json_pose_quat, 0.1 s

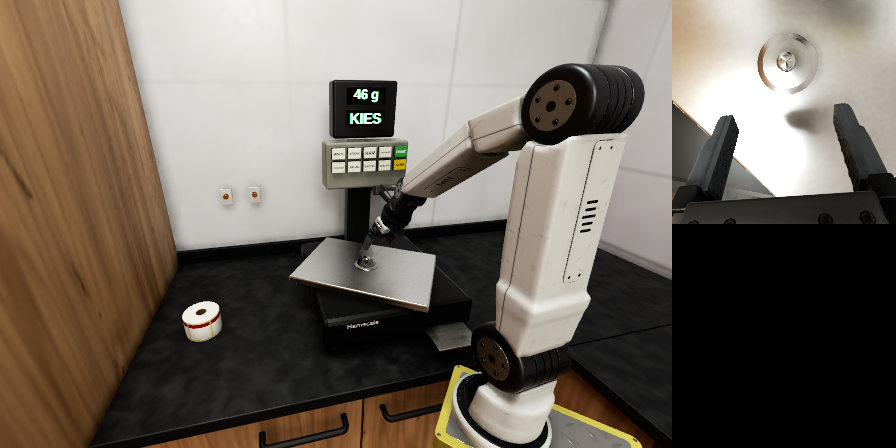R 434 -250 231, 46 -26 -85, -49 -87 0, 67. Camera 159 401 573, 49 -78 -39, -85 -53 0
{"arm": {"position": [0.434, -0.250, 0.231], "rotation": [0.068, 0.931, -0.244, 0.264], "gripper": 0.067}}

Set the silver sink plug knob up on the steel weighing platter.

{"arm": {"position": [0.424, -0.244, 0.242], "rotation": [0.066, 0.933, -0.241, 0.259]}}
